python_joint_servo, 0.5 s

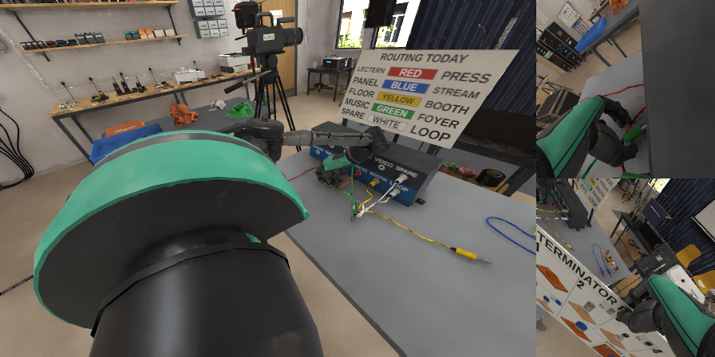R joints 137 45 -123 54 -42 80 141, 582 -330 372, -6 0 -100, 71 70 -4, 0, tips 16 40 125, 21 53 126, 5 51 123, -12 49 122, -27 49 108. L joints 72 62 -77 77 60 -111 141, 450 501 19, -2 -1 -100, 63 -77 0, 34, tips 15 -22 124, 24 -71 125, 6 -71 125, -10 -41 66, -21 -39 60. Torso joints 274. Base. Head 69 37. Camera 73 81 479, 23 74 -63, 93 -36 -9
right.servo_j([2.392, 0.779, -2.148, 0.938, -0.740, 1.398, 2.469])
right.gripper.move(0.000)
right.move_thumb(0.016, 0.040, 0.125)
right.move_index(0.021, 0.053, 0.126)
right.move_middle(0.005, 0.051, 0.123)
right.move_ring(-0.012, 0.049, 0.122)
right.move_little(-0.027, 0.049, 0.108)
left.servo_j([1.258, 1.081, -1.348, 1.339, 1.044, -1.929, 2.465])
left.gripper.move(0.034)
left.move_thumb(0.015, -0.022, 0.124)
left.move_index(0.024, -0.071, 0.125)
left.move_middle(0.006, -0.071, 0.125)
left.move_ring(-0.010, -0.041, 0.066)
left.move_little(-0.021, -0.039, 0.060)
torso.move(0.274)
base.move(0.000, 0.000, 0.000)
head.move(1.204, 0.652)

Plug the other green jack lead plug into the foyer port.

right.servo_j([2.393, 0.778, -2.148, 0.939, -0.739, 1.399, 2.470])
right.move_thumb(0.016, 0.073, 0.108)
right.move_index(0.019, 0.028, 0.114)
right.move_middle(0.005, 0.043, 0.118)
right.move_ring(-0.012, 0.045, 0.119)
left.servo_j([1.253, 1.075, -1.348, 1.330, 1.042, -1.921, 2.465])
left.gripper.move(0.028)
left.move_thumb(0.015, -0.027, 0.124)
left.move_index(0.024, -0.067, 0.125)
left.move_middle(0.006, -0.066, 0.125)
head.move(1.203, 0.651)
